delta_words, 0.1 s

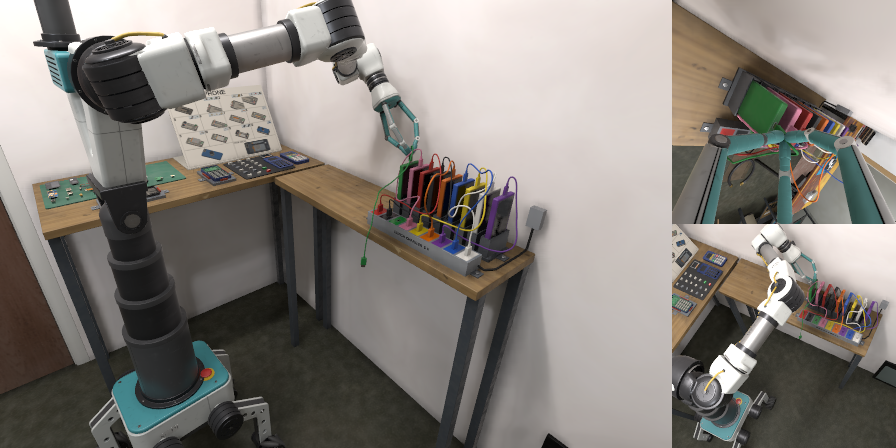R 208 317 1036, 40 76 -51, 45 -65 -62, 0, tips 0 -6 199, 5 5 199, -5 4 199. Base. Camera 1358, 0 47 88, 100 0 0

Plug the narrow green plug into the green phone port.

R down 2 tipaway 0 close 1t500509497i489491495m513491494 B500500500
